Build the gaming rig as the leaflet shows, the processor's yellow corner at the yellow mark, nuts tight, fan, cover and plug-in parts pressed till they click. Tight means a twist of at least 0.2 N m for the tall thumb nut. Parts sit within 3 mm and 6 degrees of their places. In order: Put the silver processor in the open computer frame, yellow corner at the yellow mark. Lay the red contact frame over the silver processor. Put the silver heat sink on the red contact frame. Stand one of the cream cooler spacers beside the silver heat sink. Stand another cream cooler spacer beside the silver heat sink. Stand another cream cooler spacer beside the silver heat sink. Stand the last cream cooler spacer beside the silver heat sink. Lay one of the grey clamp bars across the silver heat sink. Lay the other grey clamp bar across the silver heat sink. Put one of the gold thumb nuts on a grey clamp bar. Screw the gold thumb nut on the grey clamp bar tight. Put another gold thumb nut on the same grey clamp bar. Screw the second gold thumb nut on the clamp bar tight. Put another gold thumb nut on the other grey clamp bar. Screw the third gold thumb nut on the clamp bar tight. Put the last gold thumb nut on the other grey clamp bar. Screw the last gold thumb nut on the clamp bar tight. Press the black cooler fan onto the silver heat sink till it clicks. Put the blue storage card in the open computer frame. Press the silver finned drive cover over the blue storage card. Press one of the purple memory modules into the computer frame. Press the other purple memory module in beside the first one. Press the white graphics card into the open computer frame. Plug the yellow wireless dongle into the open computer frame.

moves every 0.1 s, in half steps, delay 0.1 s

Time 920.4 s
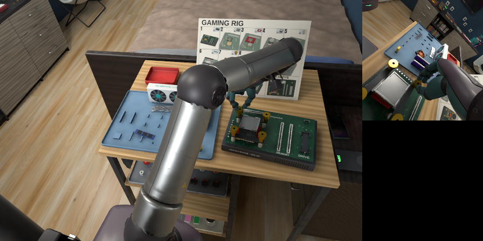C547 R537662414501600501401500513011t515534624i523560626m506560625r490541566l479540559e502589353

R498512497498564501500
R500508496498616501500
R501506497498644501500m501501502e432428434
R501506497498654501500
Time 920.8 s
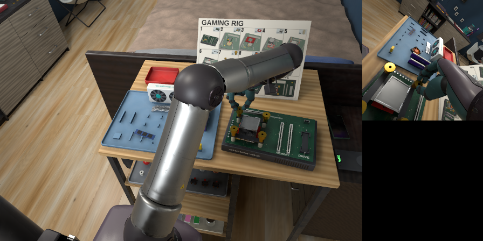C547 R536663414500600500410500544011t515533624i523559626m506559624r490541566l479540559e501587351

R500508496500656500500i500501499
R500508493500654500500m500502503
R500508493500646500500m500503503
R499508494501636502500
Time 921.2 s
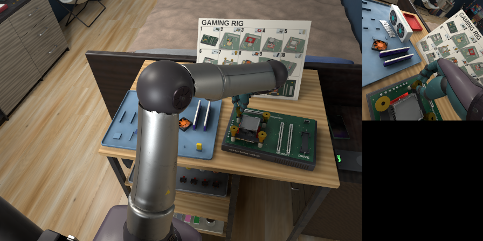C547 R536663414500600500476500597011t514533624i523560625m507558624r490541566l479540559e486576339

R499510494500622500500i500500501m500504503e418484473
R499510494500610500500e418494496
R499512494500602500500e411508524
R497512495501598502500i500499500e397522551
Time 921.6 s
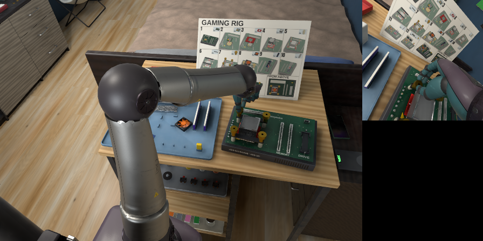C547 R536663414500600500544500590011t515534624i523560626m506559625r490541566l479540559e472572333

R498512497499596503500
R496512498498598501500m500504503
R496512498498610501500
R496510498498626501500
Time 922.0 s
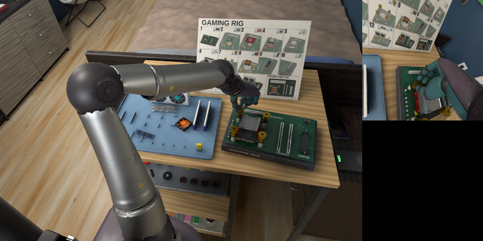C547 R536663414500600500585500553011t515534624i523560626m506559624r490541566l479540559e454576342

R496510498498642501500m500505504
R497510499500650500500
R497510499500654500500
R499512498501654502500
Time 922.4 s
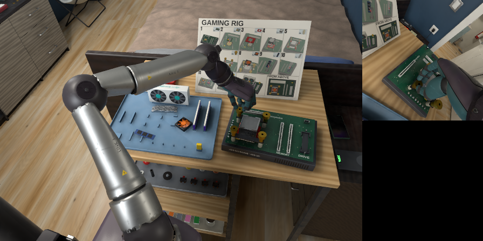C547 R536663414500600500597500477011t515534624i523560626m506560626r490541566l479540559e436599365

R499514498501656502500e599606601
R500514500501654502500e628586583
R500512500499620503500
R500512500499570503500
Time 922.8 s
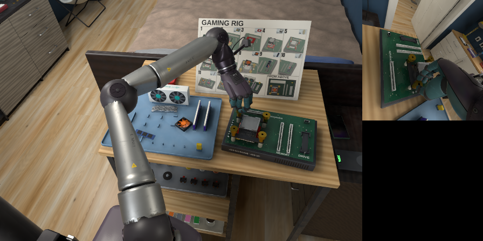C547 R536663414501600500544499410011t515534624i523560626m506560626r490541566l479540559e448618383

hold
R497512499m501504502
hold
R498512501503502501500
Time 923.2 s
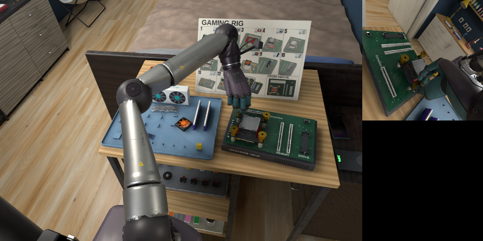C547 R536663414500600499526499403011t515534624i523560626m507560625r490541566l479540559e457621386

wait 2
R500502500
R500494500503492501500
R500494500503452501500m500503503
R499494498503404501500
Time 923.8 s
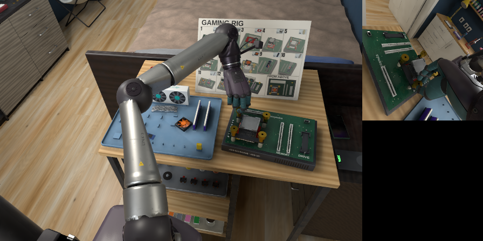C547 R536663414500600499528499404012t515534624i523560626m507561626r490541566l479540559e457621386

R498496497502368499500e377440437
R498498497502352499500
R500498496501348497500m500501500
R501500495501348497500m499500499
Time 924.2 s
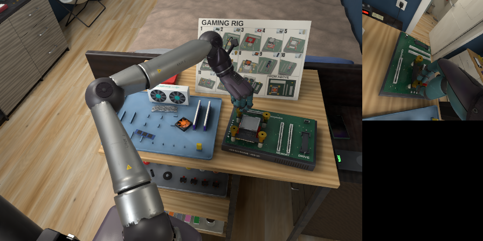C547 R536662414498600500584501447012t515534624i523560626m507562628r490541566l479540559e441612377

R501500495502350496500
R501500495503354498500m500498498
R500500496503368498500
R501498497503384498500m500498499
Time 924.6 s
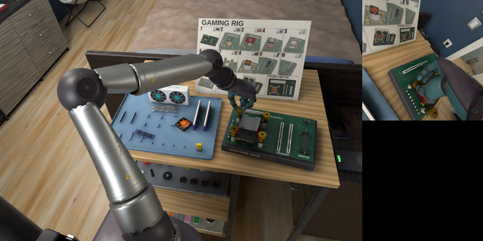C547 R536663414498600499596502529012t515534624i523560626m506561626r490541566l479540559e440589356

R501496497503398498500m500499500
R502494499503404498500e620450413
R502494496503408498500
R501494497504408500500m500502501
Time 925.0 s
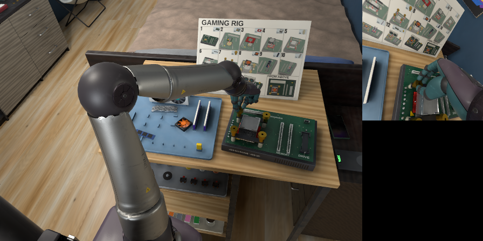C547 R536663413500600498562502579011t515534624i523560626m506559625r490541566l479540559e462573337

R501494497503402501500
R502494499503390501500m500501500
R504496500503376501500e581524540
R504496500504364502500
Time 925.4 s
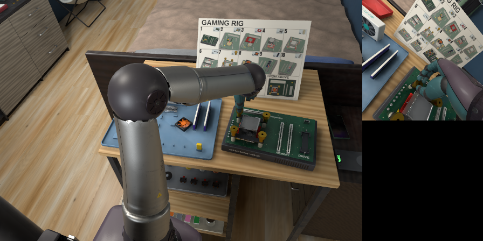C547 R536663413501600498508502600011t515534624i523560626m506560625r490541566l479540559e476572333

R504498500502354503500
R502498499502350503500
R502498496499348503500
R502498496499348503500e585580582
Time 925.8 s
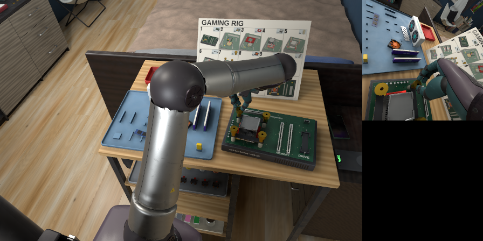C547 R536662414501600500431501573011t515534624i523560626m506560625r490541566l479540559e491579343

R502502496499358503500
R502510496498402504500
R501516497497460502500
R500514496498538501500
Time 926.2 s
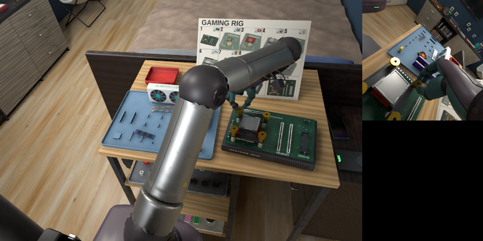C547 R536663414500600501400500508011t515534624i523560626m506560625r490541566l479540559e503591354

R500510496500598500500
R500508496500636500500e438432437
R500508496498650501500i501502500m500501502e419430432
R500508496498654501500e406434431
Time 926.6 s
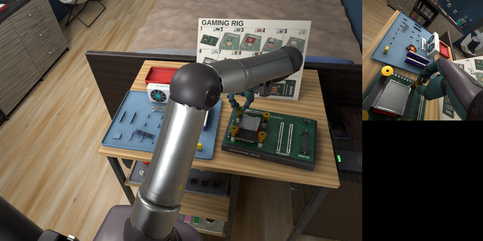C547 R536664414501600501417500555010t515534624i523558625m506559624r490541566l479540559e499585349

R501508495498654501500i501503500e402440428
R500508493500650500500i500501500m501503502e404450434
R500510493501642502500i499500500m501503503
R499510494501628502500m501504503
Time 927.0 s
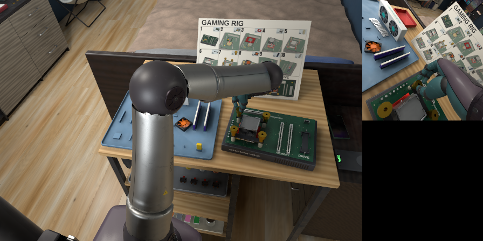C547 R536664414501600500488500599011t514534624i524561625m506559624r490541566l479540559e483575338

R499510494501614502500m500503503
R499512494498604501500t501500501m500503503
R497512495498598501500e405516539
R498514497498598501500m500503503e383534569
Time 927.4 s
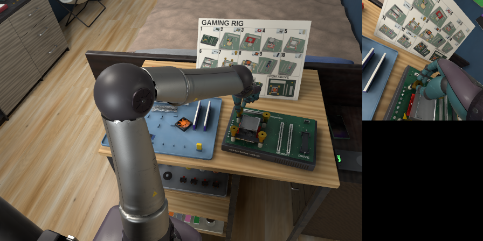C547 R536663414500600500551500586011t515534625i523560625m507560625r490541566l479540559e470571333

R498514497498598501500t499500500e367558593
R498512497498604501500e356586614
R498512497498616501500e357622634
R496512498498630501500t500500499
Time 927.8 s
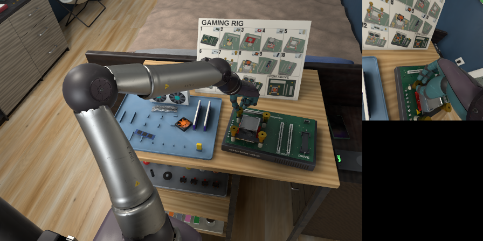C547 R536663414500600500589500545011t515534625i523560625m507559625r490541566l479540559e451579345

R496512498500644500500t500499499
R496512498500650500500
R497512499500654500500m499503503
R497512499499654503500
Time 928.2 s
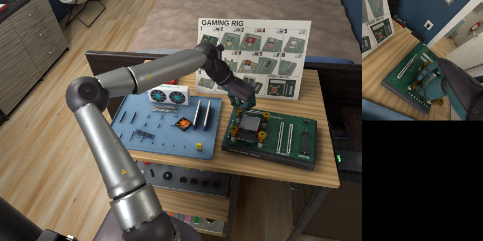C547 R536663414501600501594500467012t515533624i523560625m507560625r490541566l479540559e435603368

R498512501499656503500
R499512498499640503500m500503503e626570568
R499512498499596503500
hold
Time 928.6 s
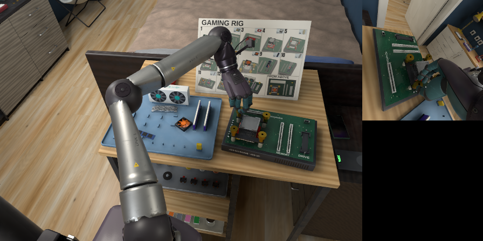C547 R536663414501600500537499407012t515533624i523560625m506560625r490541566l479540559e451619384

hold
Rm501504503
R498512501503502501500
Rm501505503
hold
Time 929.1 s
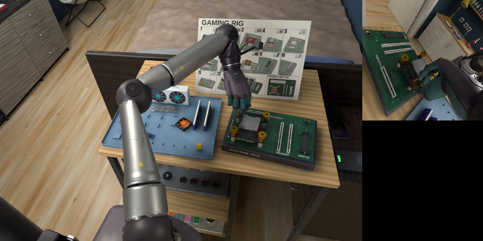C547 R536663413500600499526499403011t515533624i523560625m506559625r490541566l479540559e457621386

hold
R499506503
R498498501m500505503
R498494501502466499500
R499496498502418499500
R499498498502374499500t500501501e381446444
